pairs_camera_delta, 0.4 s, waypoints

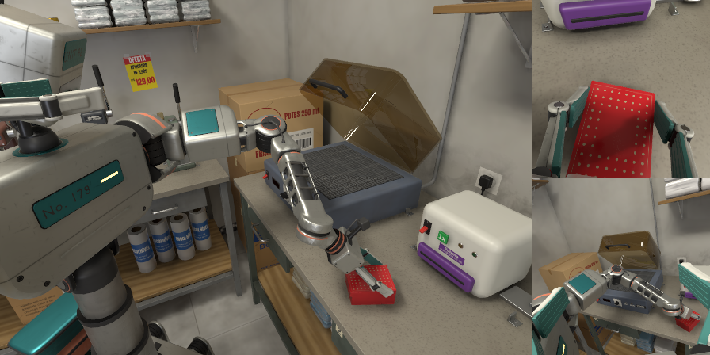R -266 -118 436, 60 -34 72, 80 24 -55, 144. L 318 275 876, 75 57 32, -3 52 -85, 89. Camera 1613, -7 -88 -46

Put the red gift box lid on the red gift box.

R: position x=+0 y=+0 z=+0 rotation rx=+0.0 ry=+0.0 rz=+0.0 | L: position x=+8 y=+5 z=+8 rotation rx=-2.8 ry=-0.5 rz=+1.4 grip=-10
